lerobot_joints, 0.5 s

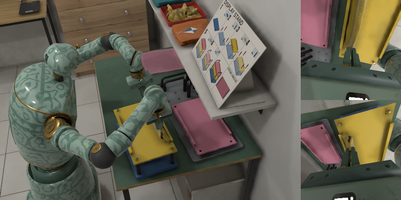R joints 140 56 -99 96 -105 115 -93, 563 -287 225, 7 18 -98, -99 -11 -9, 5. L joints 131 2 -84 79 139 -109 31, 539 -84 224, 11 -16 -98, -99 -11 -10, 4. Torso joints 124. Base. Camera 390 -1215 1237, 11 73 -67, 97 -21 -7
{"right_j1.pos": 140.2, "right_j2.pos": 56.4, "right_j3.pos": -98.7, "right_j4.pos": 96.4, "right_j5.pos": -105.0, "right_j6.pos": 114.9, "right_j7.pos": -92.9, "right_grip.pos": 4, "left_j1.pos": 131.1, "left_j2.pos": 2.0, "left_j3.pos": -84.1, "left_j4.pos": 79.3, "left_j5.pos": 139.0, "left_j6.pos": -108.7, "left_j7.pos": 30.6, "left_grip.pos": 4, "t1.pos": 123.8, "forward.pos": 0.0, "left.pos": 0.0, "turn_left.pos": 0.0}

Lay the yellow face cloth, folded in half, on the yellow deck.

{"right_j1.pos": 137.7, "right_j2.pos": 64.0, "right_j3.pos": -96.2, "right_j4.pos": 108.3, "right_j5.pos": -106.3, "right_j6.pos": 107.9, "right_j7.pos": -85.5, "right_grip.pos": 0, "left_j1.pos": 131.0, "left_j2.pos": 3.1, "left_j3.pos": -85.9, "left_j4.pos": 90.0, "left_j5.pos": 131.5, "left_j6.pos": -104.1, "left_j7.pos": 36.6, "left_grip.pos": 1, "t1.pos": 123.8, "forward.pos": 0.0, "left.pos": -0.1, "turn_left.pos": 0.0}
